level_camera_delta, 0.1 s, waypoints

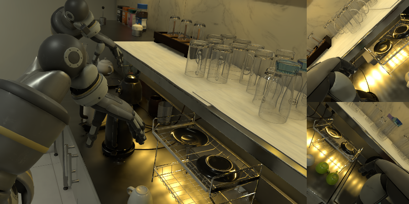R -50 298 484, 0 100 0, 90 0 44, 81, tips 13 -10 103, 18 89 104, 3 90 105, -11 90 102, -24 88 86. L -133 273 917, 0 100 0, -90 0 -44, 81, tips 13 10 103, 18 -89 104, 3 -89 105, -11 -90 102, -24 -88 86. Camera 1628, 4 39 92, 99 -10 0

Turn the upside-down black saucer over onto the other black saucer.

hold
